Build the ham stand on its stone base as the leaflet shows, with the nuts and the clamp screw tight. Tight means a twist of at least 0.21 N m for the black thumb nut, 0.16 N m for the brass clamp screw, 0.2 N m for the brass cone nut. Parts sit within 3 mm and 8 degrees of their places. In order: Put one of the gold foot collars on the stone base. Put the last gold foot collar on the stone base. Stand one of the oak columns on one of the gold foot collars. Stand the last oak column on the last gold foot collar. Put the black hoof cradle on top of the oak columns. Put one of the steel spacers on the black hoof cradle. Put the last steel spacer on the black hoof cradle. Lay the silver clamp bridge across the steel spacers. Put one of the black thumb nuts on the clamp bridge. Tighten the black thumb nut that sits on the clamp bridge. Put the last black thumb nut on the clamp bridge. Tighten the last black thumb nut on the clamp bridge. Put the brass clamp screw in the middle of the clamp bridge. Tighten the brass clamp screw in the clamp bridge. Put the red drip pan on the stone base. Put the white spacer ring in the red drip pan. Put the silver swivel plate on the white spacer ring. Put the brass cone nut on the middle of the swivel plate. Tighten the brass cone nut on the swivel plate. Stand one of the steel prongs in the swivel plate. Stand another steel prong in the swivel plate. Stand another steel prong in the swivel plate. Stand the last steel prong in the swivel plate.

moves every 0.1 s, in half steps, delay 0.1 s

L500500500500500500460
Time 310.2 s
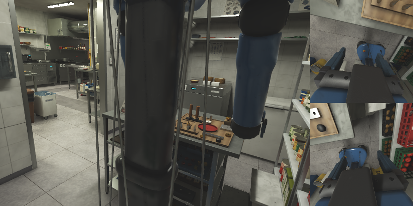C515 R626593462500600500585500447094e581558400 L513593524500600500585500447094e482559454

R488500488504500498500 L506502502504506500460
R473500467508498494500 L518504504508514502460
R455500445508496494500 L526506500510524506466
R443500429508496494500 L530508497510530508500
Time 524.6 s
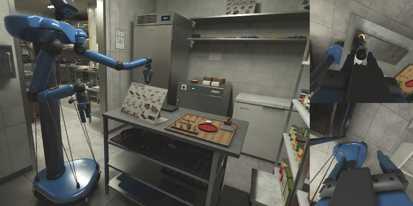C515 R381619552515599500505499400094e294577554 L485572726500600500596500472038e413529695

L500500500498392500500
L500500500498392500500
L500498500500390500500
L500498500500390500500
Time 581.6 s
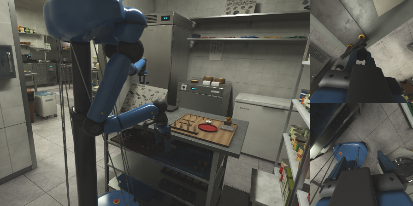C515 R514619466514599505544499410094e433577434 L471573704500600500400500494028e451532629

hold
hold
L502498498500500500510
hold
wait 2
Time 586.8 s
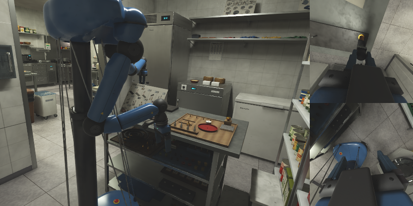C515 R514619466514599505544499410094e433577434 L471573704500600501419499558029e452533629

L502500498500610500500
L502500498500610500500
L502500498500610502500
L502500498500610502500
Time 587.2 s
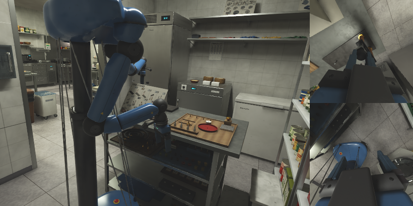C515 R514618466514599505544499410094e433577434 L471573704500600501487499599029e451533629

L502500498500608502500
L502500498500610500500
L502500498500610500500
L502500498500610502500
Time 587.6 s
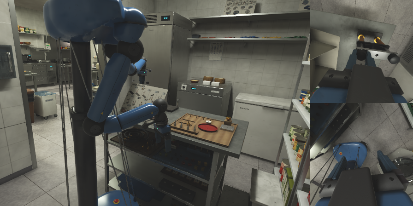C515 R514619466514599505544499410094e433577434 L471573704500600501565499576029e451533629

L502500498500610502500
L502500498500610502500
L502500498498608502500
L502500498498610502500
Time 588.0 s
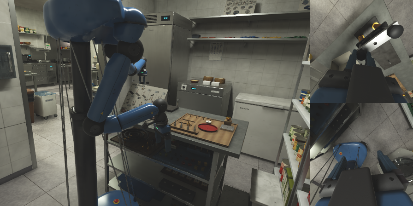C515 R514618465514599505544499410094e433577434 L471573704500600501600500503029e451533628

L502500498500610502500
L502500498500610502500
L502500498500610502500
L502500498500610502500
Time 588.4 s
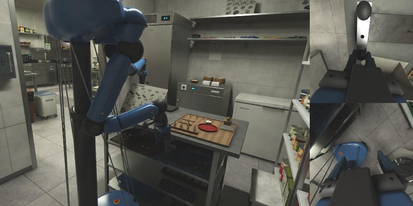C515 R514618466514599505544499410094e433577434 L471573704500600500569500428029e451532629

L502500498500610502500
L502500498502608502500
L502500498502610500500
L502500498500610500500
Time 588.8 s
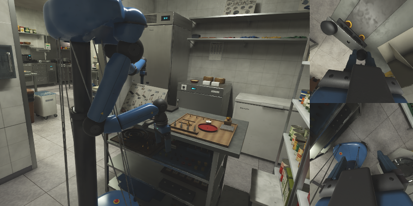C515 R514619466514599505544499410094e433577434 L471573704500600500493500400029e451532629

L502500498500610500500
L502500498500610500500
L502500498500610500500
L502500498500610500500
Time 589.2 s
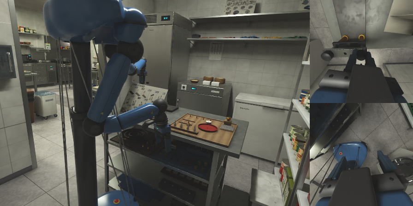C515 R514619465514599505544499410094e433577434 L471573704500600500421500438029e451532629

L502500498500602500500
L502500498502564500500
hold
L502500498500504500500
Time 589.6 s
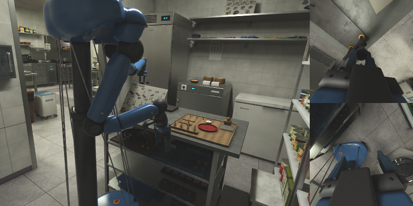C515 R514619466514599505544499410094e433577434 L471573704500600501400500502029e451533629

hold
hold
L502500498500498500510
L502500498500498500509
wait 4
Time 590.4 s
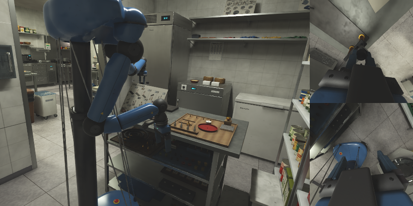C515 R514619465514599505544499410094e433577434 L471573704500600501400500504029e451533629

hold
hold
L498500500500492500500
L498500500500454500500
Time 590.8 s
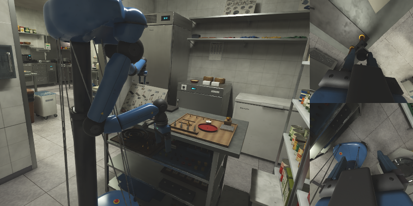C515 R514619465514599505544499410094e433577434 L472573704500600501400500504038e452533628

L498500500500412500500
L500498500500394500500
L500498500500390500500
L500500500500390498500
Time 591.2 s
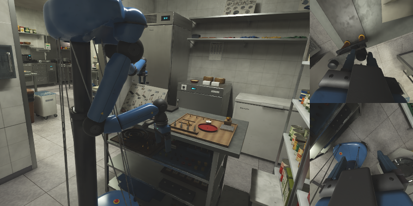C515 R514619465514599505544499410094e433577434 L471573704500600501413500451038e452533628

L500500500500390498500
L500500500500392500500
L500498500500392500500
L500498498500390498500
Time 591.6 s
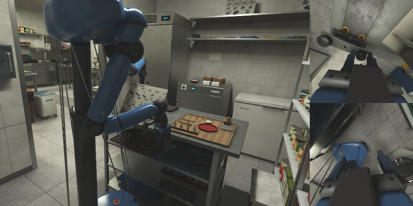C515 R514619465514599505544499410094e433577434 L471573704500600501478501402038e452533629

L500498498500390498500
L500500500500390500500
L500500500500390500500
L500500500500392498500
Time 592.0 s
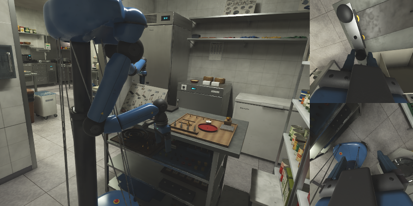C515 R514619465514599505544499410094e433577434 L471573704500600501558501419038e452533628

L500500500500390498500
L498500500500390500500
L500498500500392500500
L500498500500390498500
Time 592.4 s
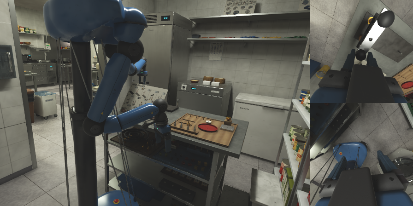C515 R514619465514599505544499410094e433577434 L471573704500600501599501488038e452533628

L500500500500390498500
L500500498500392498500
L500498498500392500500
L500500500500390500500
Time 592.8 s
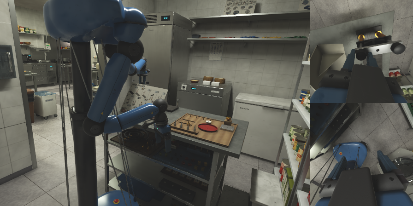C515 R514619465514599505544499410094e433577434 L472573704500600501575500566038e451533629

L500500500500390498500
L500500500500392498500
L498498500500392500500
L500498500500390500500
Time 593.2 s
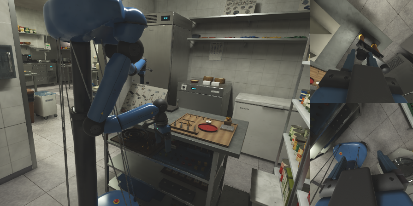C515 R514619465514599505544499410094e433577434 L471573704500600500502500600038e451533629

L500500500500390500500
L500500500500390500500
L500498500502398500500
L500498500502438500500
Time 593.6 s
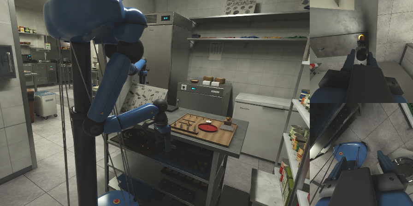C515 R514619465514599505544499410094e433577434 L471573704500600500427500568038e452532629

L500500498500478500500
hold
L500500500
hold
L500498500500502500462
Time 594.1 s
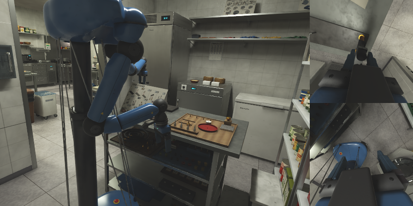C515 R514619465514599505544499410094e433577434 L471573704500600500411499545038e452533629

hold
hold
hold
hold
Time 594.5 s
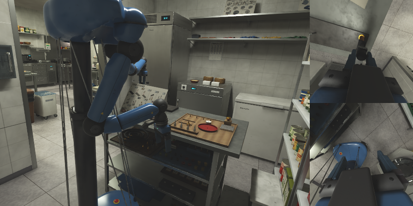C515 R514619465514599505544499410094e433577434 L471573704499600501411499545029e452533629

hold
L502500498500506500500
L502500498500546500500
L502500498500588500500
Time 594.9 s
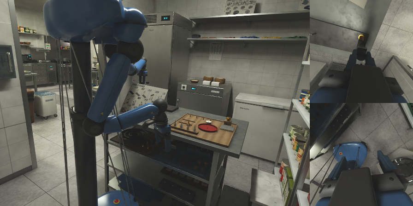C515 R514619466514599505544499410094e433577434 L471573704499600501414499551028e452533629

L502500498500606500500
L502500498500610500500
L502500498500610500500
L502500498500612502500
